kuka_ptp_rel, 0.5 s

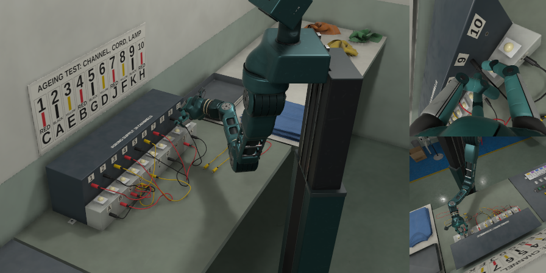R joints 83 19 85 77 -51 109, 317 -527 937, 64 -42 -64, -54 36 -76, 27, tips 0 30 106, 16 9 153, -15 9 152. Torso joints 677. Base. Camera 347 1302 2009, -7 -84 -53, -100 6 3

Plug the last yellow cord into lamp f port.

PTP_REL {A1 4.37, A2 5.58, A3 14.24, A4 -10.58, A5 -20.32, A6 19.94}
GRIP(26.6)
